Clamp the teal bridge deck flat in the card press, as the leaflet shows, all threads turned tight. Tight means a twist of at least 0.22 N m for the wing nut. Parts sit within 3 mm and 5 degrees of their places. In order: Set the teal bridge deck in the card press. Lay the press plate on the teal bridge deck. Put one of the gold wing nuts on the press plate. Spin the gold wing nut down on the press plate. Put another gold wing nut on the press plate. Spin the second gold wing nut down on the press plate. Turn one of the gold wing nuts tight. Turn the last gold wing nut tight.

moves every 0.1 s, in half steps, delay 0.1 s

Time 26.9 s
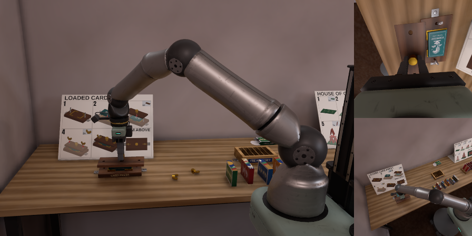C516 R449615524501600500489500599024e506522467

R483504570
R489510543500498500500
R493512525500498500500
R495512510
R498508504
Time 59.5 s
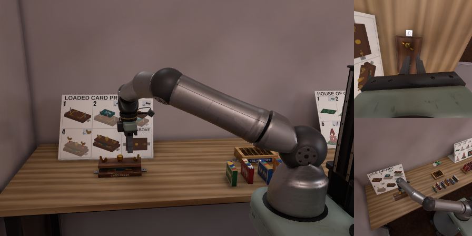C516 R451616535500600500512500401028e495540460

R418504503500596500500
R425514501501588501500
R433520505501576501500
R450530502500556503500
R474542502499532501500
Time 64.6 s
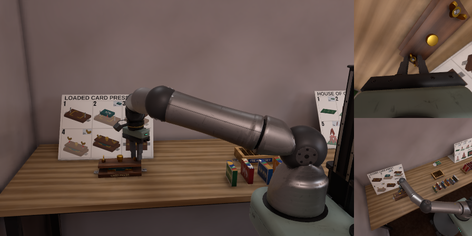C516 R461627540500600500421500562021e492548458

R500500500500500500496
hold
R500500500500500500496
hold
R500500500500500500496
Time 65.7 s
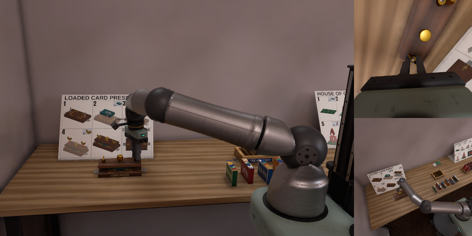C516 R461627540500600500449500586015e492549457

R500500500500522500500
hold
hold
R500500500500532500500
R500500500500560500500
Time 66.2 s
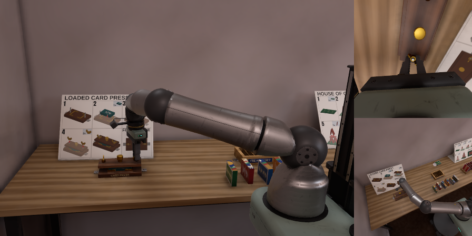C516 R461627540500600500466500594015e492550457

R500500500500562500500
R500500500500550500500
R500500500500530500505
R500500500500512500505
R500500500500506500500
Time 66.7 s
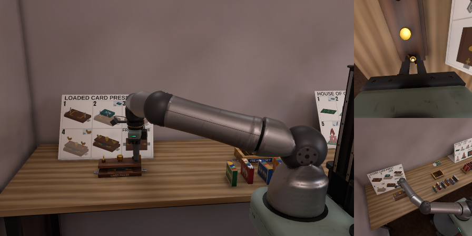C516 R461627540500600500499500600017e491551457

R500500500500504500505
hold
hold
R500500500500504500513
hold
hold
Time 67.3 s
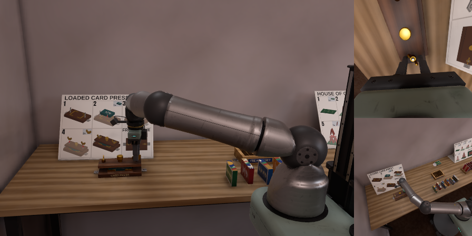C516 R461627540500600500501500600030e491551457

hold
R500490500
R500474500
R503450497
R510424493
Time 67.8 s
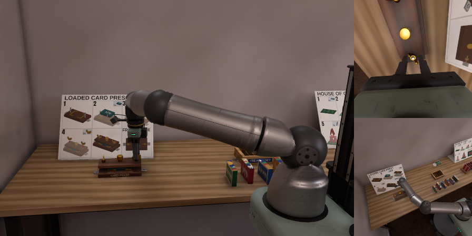C516 R461622540500600500502500600030e492548456

R517410486500500500539
R525412480
R523430478
R522454482
R515476489
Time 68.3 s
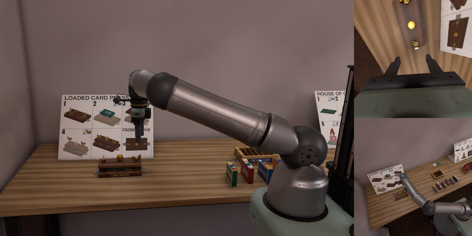C516 R467601536500600500502500600069e495535449

R507490496
hold
hold
hold
hold
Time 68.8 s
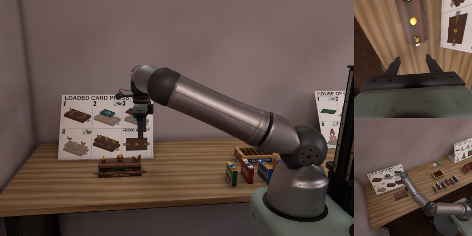C516 R468599535500600500502500600069e495534449

hold
hold
hold
hold
hold
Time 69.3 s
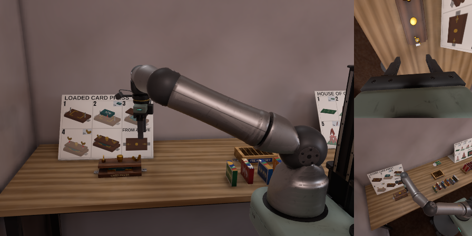C516 R468599535500600500502500600069e495534449

done
